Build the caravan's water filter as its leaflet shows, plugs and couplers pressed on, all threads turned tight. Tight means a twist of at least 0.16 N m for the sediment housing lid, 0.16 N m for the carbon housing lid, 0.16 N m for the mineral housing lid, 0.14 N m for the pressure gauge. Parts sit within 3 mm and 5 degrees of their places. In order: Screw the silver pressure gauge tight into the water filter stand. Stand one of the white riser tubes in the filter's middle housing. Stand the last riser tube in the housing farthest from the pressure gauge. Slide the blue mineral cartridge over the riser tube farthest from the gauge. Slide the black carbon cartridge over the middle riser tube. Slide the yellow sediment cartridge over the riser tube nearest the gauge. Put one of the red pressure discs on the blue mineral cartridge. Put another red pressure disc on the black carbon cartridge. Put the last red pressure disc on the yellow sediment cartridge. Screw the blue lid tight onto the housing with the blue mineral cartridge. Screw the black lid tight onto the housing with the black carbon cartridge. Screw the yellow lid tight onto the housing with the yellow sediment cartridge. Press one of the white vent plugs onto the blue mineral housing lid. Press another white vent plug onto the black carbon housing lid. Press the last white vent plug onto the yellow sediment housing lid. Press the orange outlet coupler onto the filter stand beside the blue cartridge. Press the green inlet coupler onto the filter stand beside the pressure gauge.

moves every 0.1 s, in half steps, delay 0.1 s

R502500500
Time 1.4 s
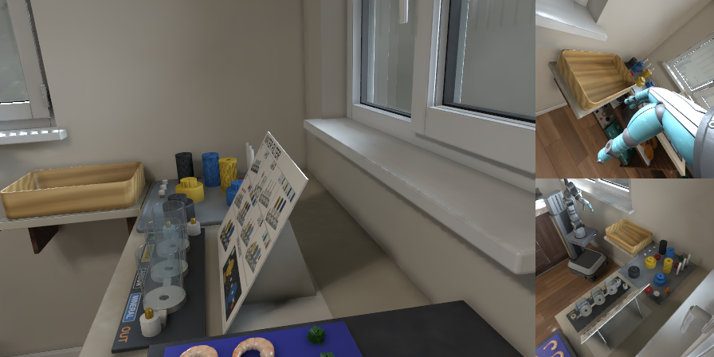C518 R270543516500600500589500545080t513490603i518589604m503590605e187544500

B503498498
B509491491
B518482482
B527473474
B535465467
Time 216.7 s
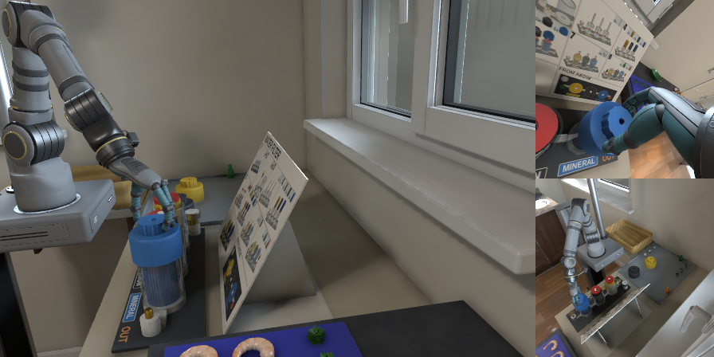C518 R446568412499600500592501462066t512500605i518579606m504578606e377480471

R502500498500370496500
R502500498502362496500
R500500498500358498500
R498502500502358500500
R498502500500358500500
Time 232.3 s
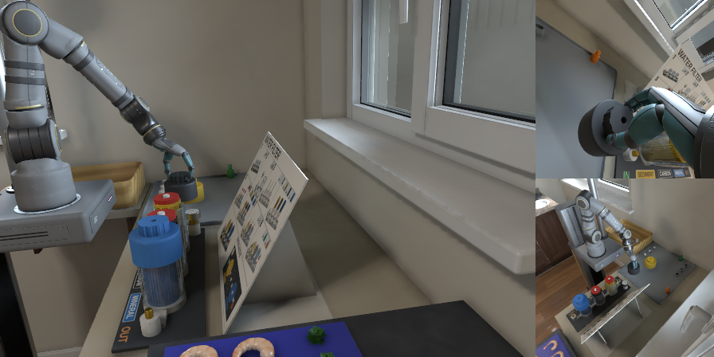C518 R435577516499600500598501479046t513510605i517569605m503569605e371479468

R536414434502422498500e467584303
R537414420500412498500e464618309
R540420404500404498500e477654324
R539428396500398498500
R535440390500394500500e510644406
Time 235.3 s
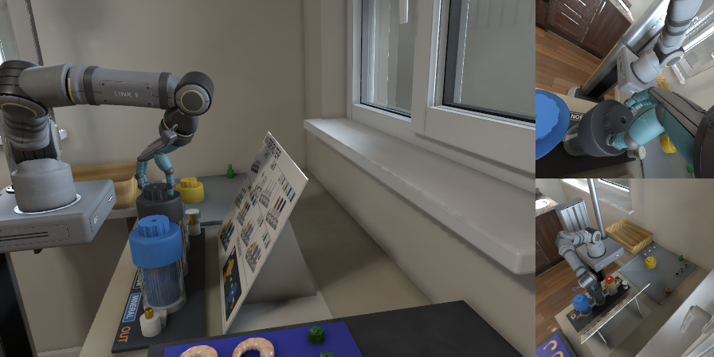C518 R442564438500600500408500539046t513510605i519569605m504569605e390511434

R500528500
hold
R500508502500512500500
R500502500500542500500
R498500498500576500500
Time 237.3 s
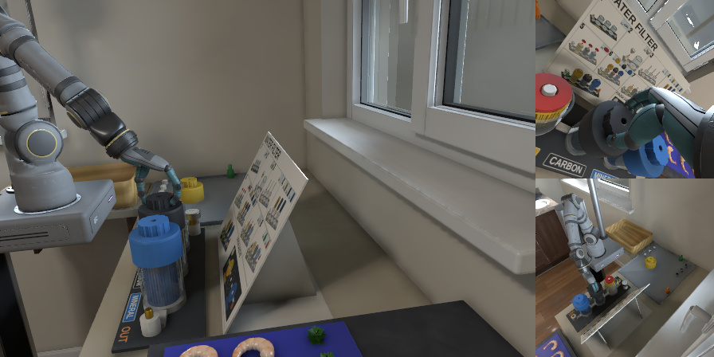C518 R442568439500600499599500488046t512510604i517568605m503568605e356479467

R502500502502560500500
R502500504502560500500
R504500504502560500500
R504500504500562500500
R504500502500562500500
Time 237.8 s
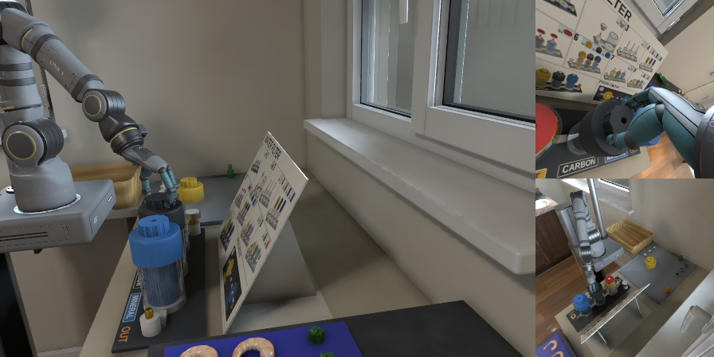C518 R442568439500600501581501442046t512510604i517569605m503569605e361477479

R504500502500566500500
R504500502500588500500
R506500500500612500500
R506500500498632500500
R506500500498638500500
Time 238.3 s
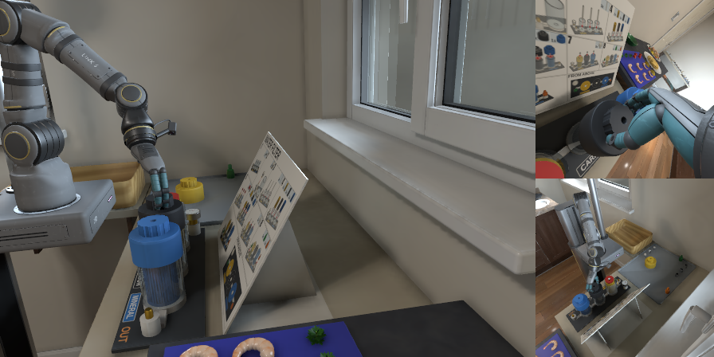C518 R442568439500600501524501403046t513510604i517569605m503568605e370478480

R506500500498640500500e608530501
R504500498500640500500
R504500498500640500500
R504500498500640500500
R502500498500640500500
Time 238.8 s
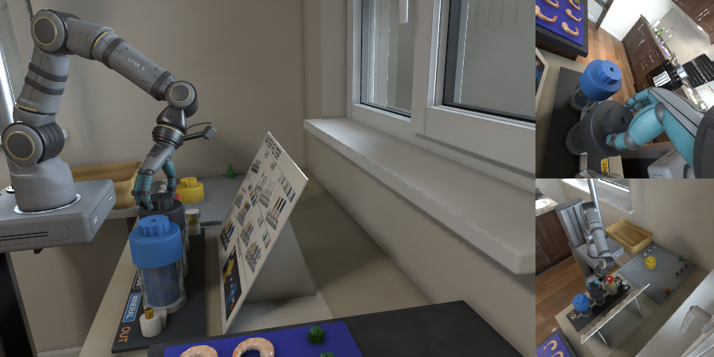C518 R442569439500600500427500431046t513510604i517569605m503568605e393486479

R502500498500640500500
R500500498500640500500
R500500498500636500500t503528494
R500500498502620500500
R498500498502602500500e525528488
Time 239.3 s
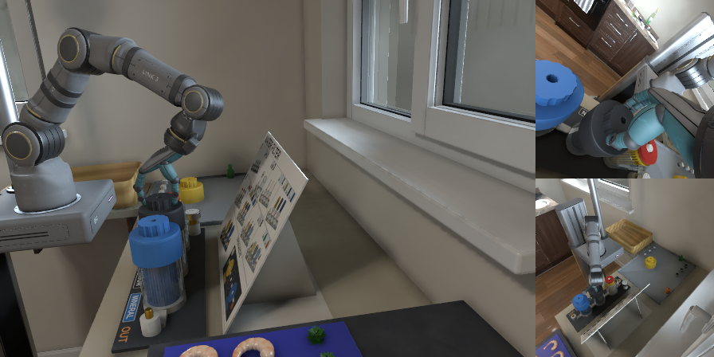C518 R442569439500600500403500526046t513510604i517569605m503568605e404496471

R500498498502570500500e523522510
R500498498500538500500
hold
hold
hold
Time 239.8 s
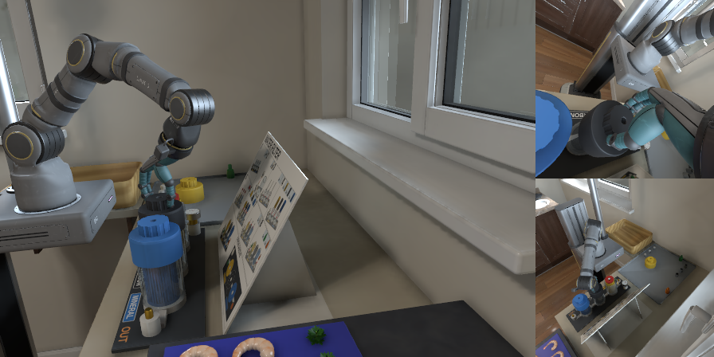C518 R442569439500600500416500554049t512508604i517570605m503569605e407499473

Rt502519497i500487498m501494499
Rt500504500i500497500m500499500
Rt500499500i500501500m500501500
Rt500499500i500501500m500501500
Rt500499500i500502500m500502500
Rt500498500i500502500m500502500
Rt501492500i500506500m500507500
Rt501491500i500509500m500510500
Rt501494500i500506500m501507500
Rt500498500i500502500m501502500
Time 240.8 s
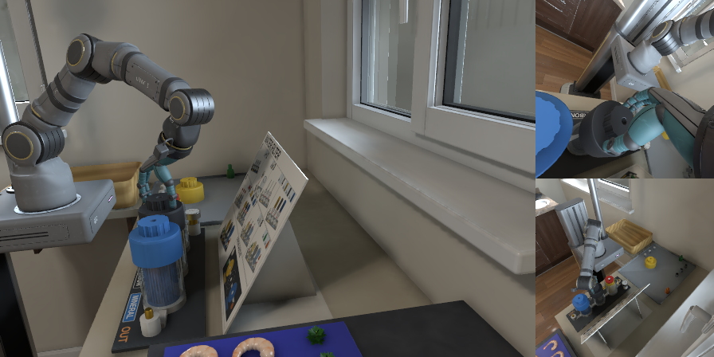C518 R442569438500600500416500554067t513500605i517579605m503579605e407499473

R502498500500490500500
R502492500500462500500
R502488500500428500500
R502490502500396500500t500501500
R502494502500378500500
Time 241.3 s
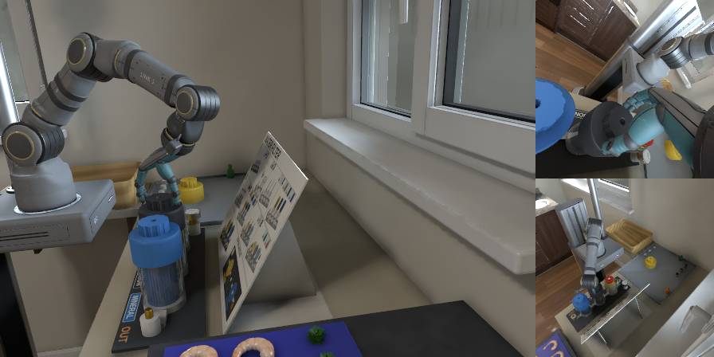C518 R442567438500600500402500521067t513499605i517579605m504579605e406497476

R502496502500368500500
R502498502498364500500
R502498500498362500500
R504498502498362500500
R502498502500364500500
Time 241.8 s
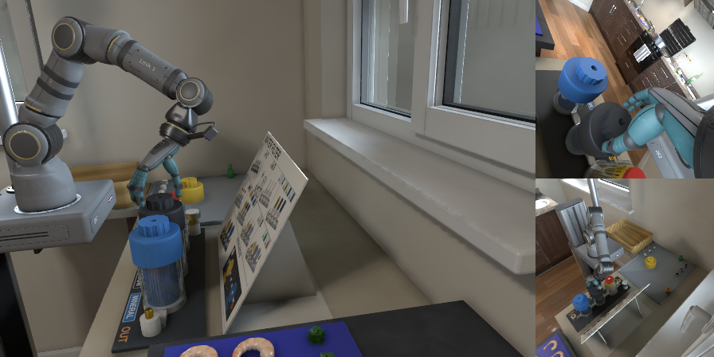C518 R443567439500600500431500427066t513500605i517579605m504579605e392486484

R502500502500364500500
R500500502500364500500
R500500502500364500500
R500500502500364500500
R500500502500370498500
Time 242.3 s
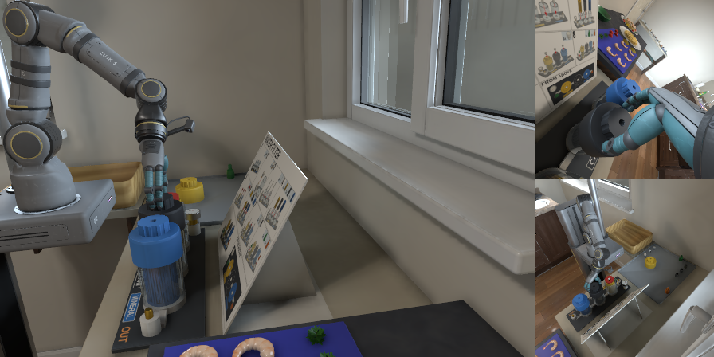C518 R443567439499600500528501404066t513500605i517579605m504579605e369478480

R500498502500388498500
R500498500500406498500
R500498500500418500500
R500498498500420500500
R502496498498420500500
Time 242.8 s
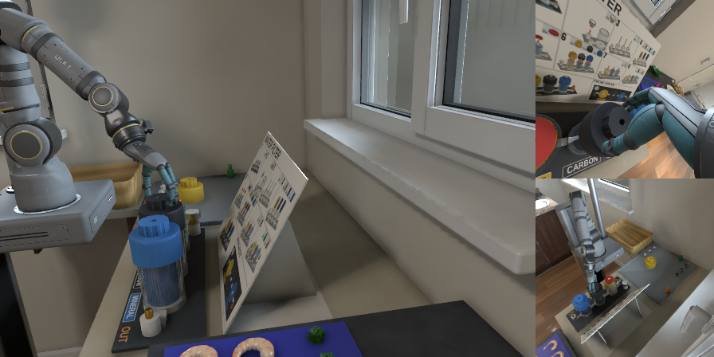C518 R442567440500600501583501444066t513500605i517579605m504579605e359477477

R502498498498418498500
R500498498500408500500
R498502498500390500500
R498504498500374502500
R498506496500366500500
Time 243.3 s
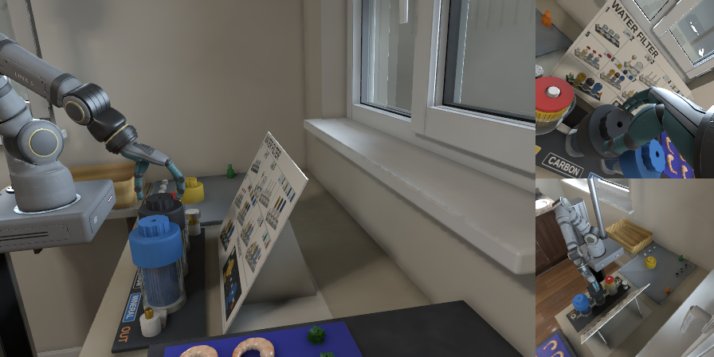C518 R442566440500600500598500521066t513500605i517579605m504579605e346490446

R498504498500364500500
R500504498500362500500
R500502498500362500500
R500502498500362500500
R500498498500364500500
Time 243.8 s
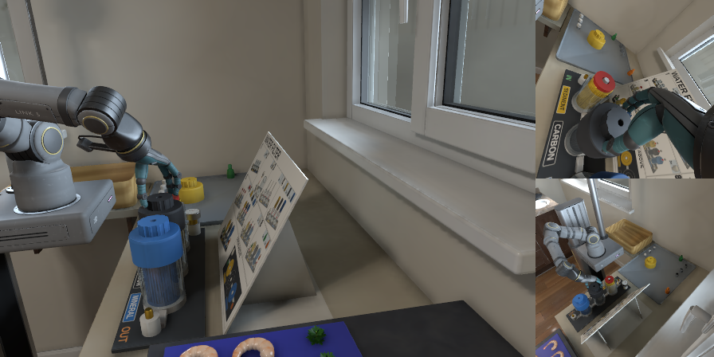C518 R442567439500600500540499591066t513500605i517579605m504579605e355510425

R500498500498364500500e622530502
R502498500498364500500e619508522
R502496500498364500500e610482541
R502498500498370500500e591476546
R502504500498384500500
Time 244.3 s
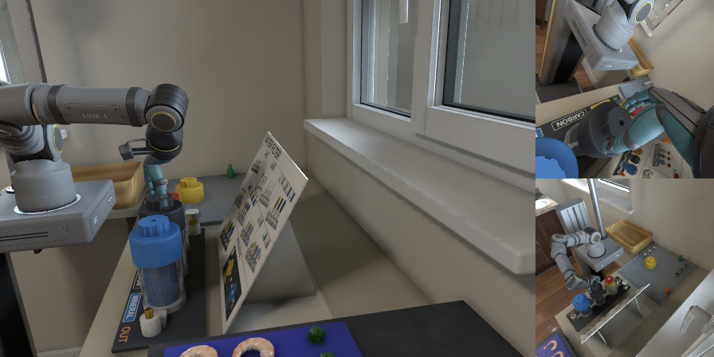C518 R442567439500600501442499581066t513500605i517579605m504579605e380517425

R502506500498412500500
R502506500498448500500
hold
hold
R500498500500500500500
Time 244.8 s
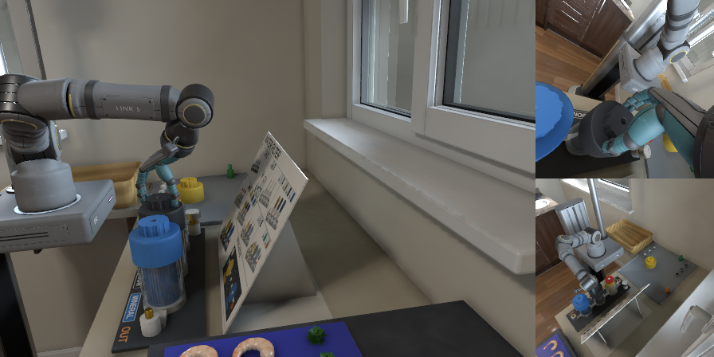C518 R442568439500600500410500543066t513500605i517579605m504579605e389516430

hold
Rt500505500i500495500m500495500
Rt500510500i500489500m500489500
Rt500511500i500488500m500488500
Rt500510500i500490500m500490500
Rt500505500i500498500m500500499
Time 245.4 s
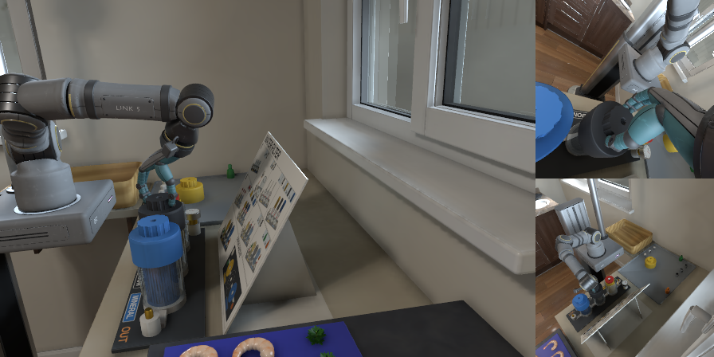C518 R442568439500600500410500543048t513508605i517569605m504569606e389516430

Rt501515498i500492499m500497498
Rt502526495i500485498m500493498
Ri500484498m500492499
R500498502500514500500t502527494i499480497m500488499
R500498502500544500500t502527494m500488498
R500500502500580500500e465490488
R500500502500610500500
R500500502500628500500
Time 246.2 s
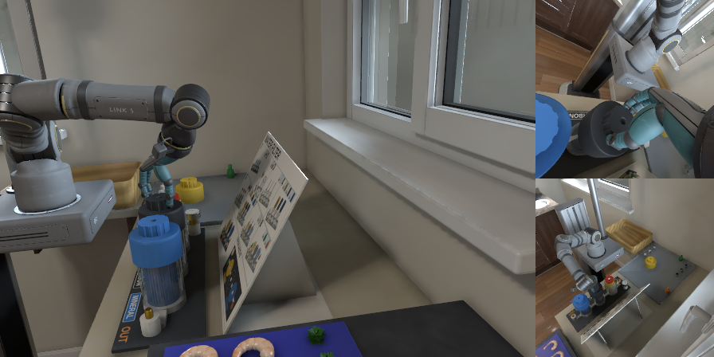C518 R442568439500600500422500562046t513510605i518569605m503569605e387515429

R500500502500636500500
R500500502502638500500e394452499
R500498502502638500500
R502498502502638500500
R502498502500638500500
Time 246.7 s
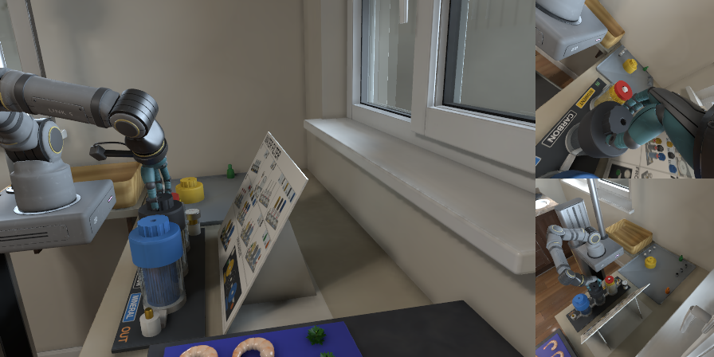C518 R442568439500600500521500598046t513510605i517568605m503568605e362504429

R502498502500638500500
R502498502500638500500
R504498502500638500500
R504496502500638500500
R504498500500626500500
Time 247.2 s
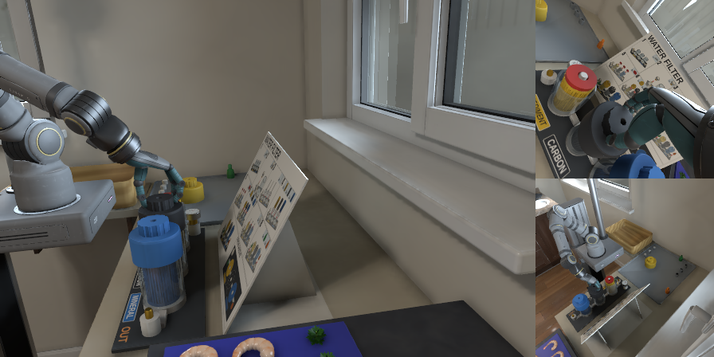C518 R442568439500600500595500530046t512510605i517568606m503568605e351485453

R502500500500602500500
R502500500500578500500
R502500500500564500500
R502500500500558500500
R502500502500560500500
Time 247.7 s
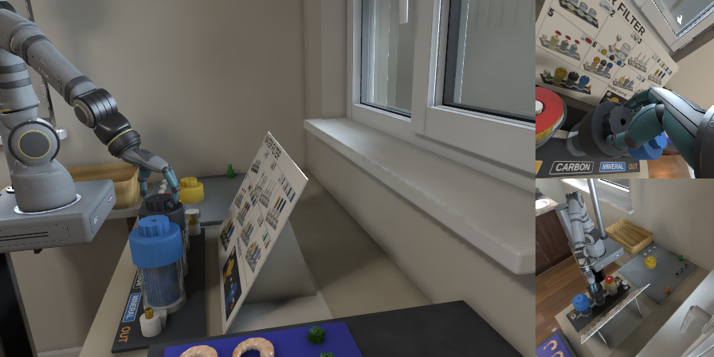C518 R442569439500600500592500461046t512510605i517568606m503568605e360477476

R502500502500562500500
R502500500500564500500
R502500500500564500500
R502500500500576500500
R502500498500600500500
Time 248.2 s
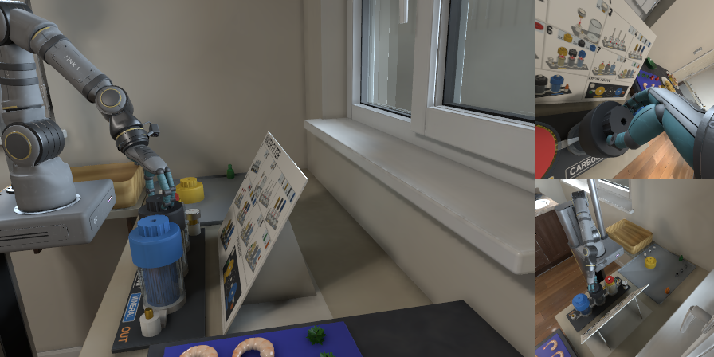C518 R442569439500600500569500427046t512510605i517568606m503569605e363477480

R502500498500622500500
R502500498500636500500e596518504
R502500500500640500500
R502500500500640502500t503529493m501491498
R500500500500640502500
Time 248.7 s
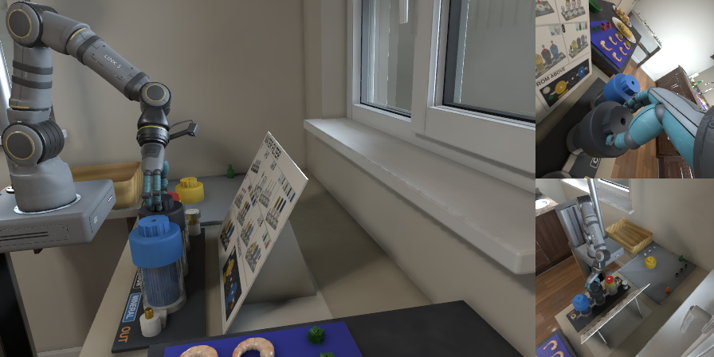C518 R442569439501600500488501401046t512510605i517568606m503568605e378480480

R500500500500640502500
R500500500502640500500
R500500500502638500500
R500500502502638500500
R500500502502638500500
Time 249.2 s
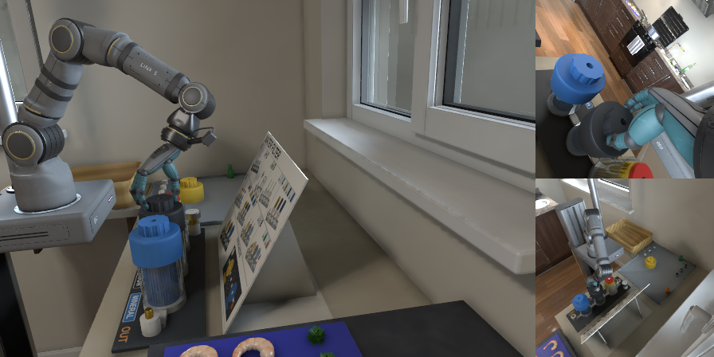C518 R442569438500600500404500472046t512510604i517568606m503568605e401492476

R500500502502630500500
R500500502502612500500e525530480
R500500502502590500500e531530514
R502500502500556500500
R504498502500526498500
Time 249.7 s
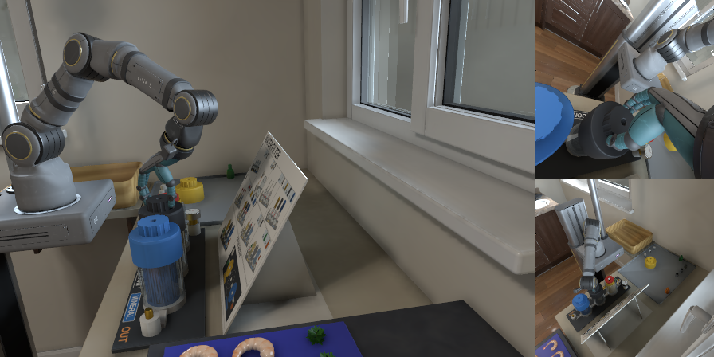C518 R442569439499600500416499555046t511509604i517567606m503568605e408499474

Rt505529494m501491499
hold
hold
Rt503521497i499487498m500493499
Rt500506500i500496500m500498500
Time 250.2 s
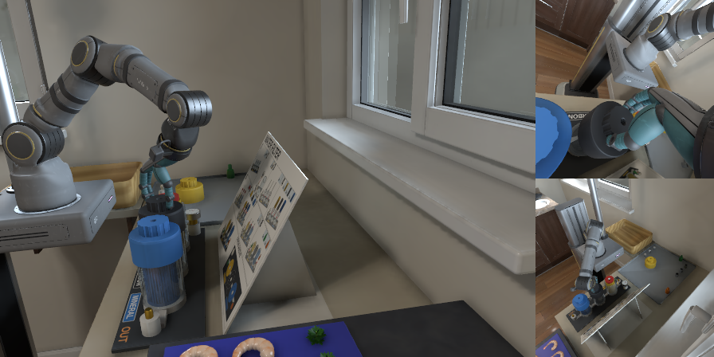C518 R442569439499600500420500560046t512509604i517568606m504568605e408500474

Rt500499500i500501500m500501500
Rt500499500i500501500m500502500
Rt500499500i500502500m500502500
Rt500498500i500502500m500502500
Rt500494500i500506500m500506500
Rt500492500i500509500m500509500
Rt501494500i500506500m500506500
hold
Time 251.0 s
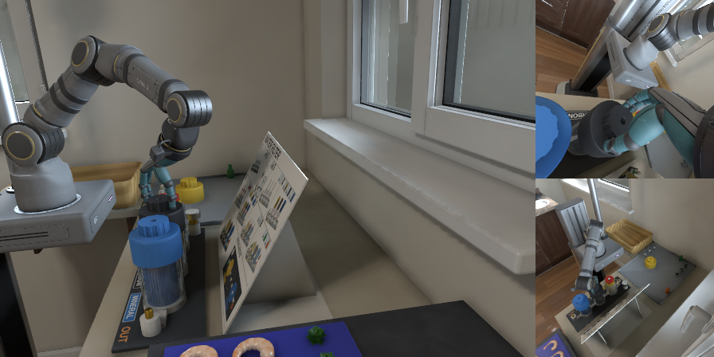C518 R442569439500600500420500560065t512500605i518578606m503578605e408500474

R500498500500492500500t501500500
R500492500500466500500
R502488500500432500500
R502488500500398500500
R502494500500376500500
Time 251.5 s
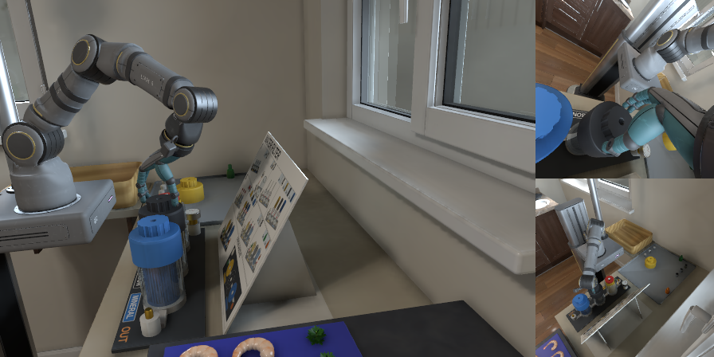C518 R442568439500600500407500538066t513500605i518578606m503578605e408499476

R502498500500366500500
R502498500500362500500
R502498500498362500500
R502498500498362500500
R502500502500362500500
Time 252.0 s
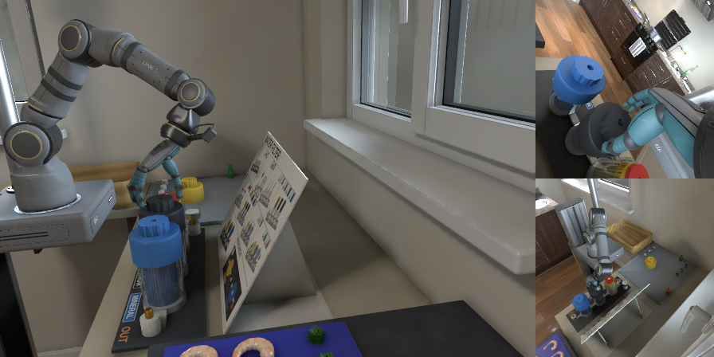C518 R442567439500600500426500433066t513500605i518578606m503578605e395487486

R502500502500362500500
R500500502500362500500
R502500502500362500500
R500500502500362500500
R500500502500366498500
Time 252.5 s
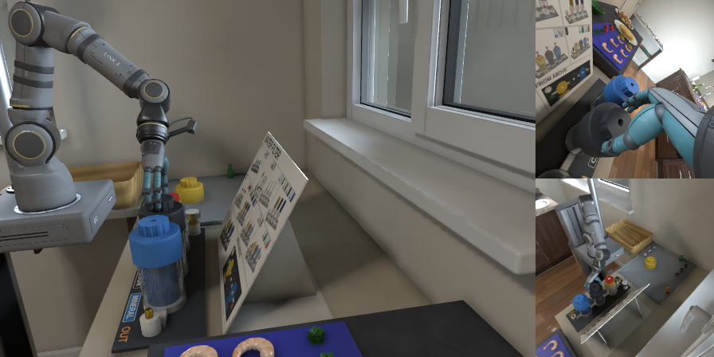C518 R443567439499600500522501402066t513500605i518578606m503578605e371478481

R500500502500378498500
R500498500500392498500e436500464
R502496498500402498500e445506446
R502494498498404498500
R500498498498402500500
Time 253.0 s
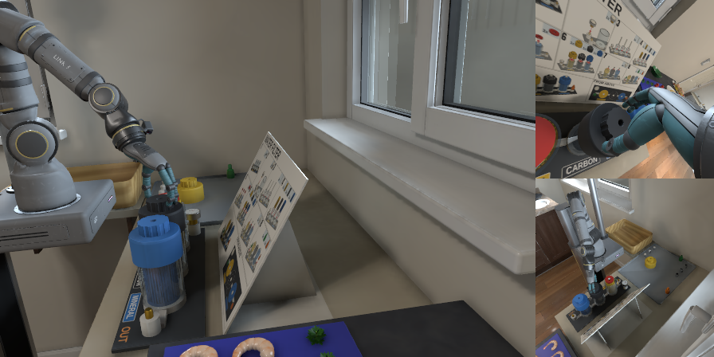C518 R442567440500600500588500452066t513500605i518578606m503578605e355478471

R500502498500396502500e428570337
R498506498500382502500e436610315
R498506498500370502500
R498504498500362500500
R500504498500360500500
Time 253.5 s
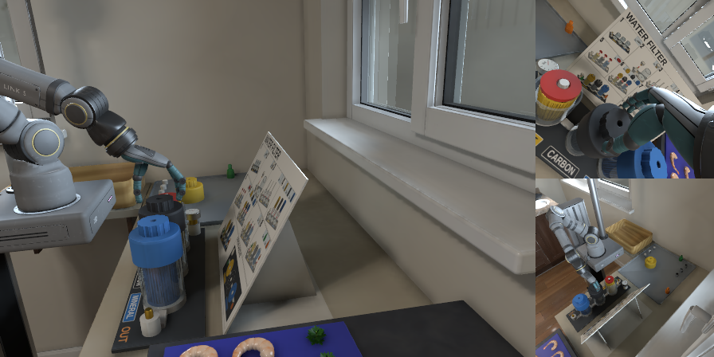C518 R442567439500600500592500538066t513500605i518578606m503578605e343502434

R500502500500360500500
R500502500500362500500e600582444
R500500500500362500500e616546473
R500500498500362500500e627516496
R502498498500362500500e627496516
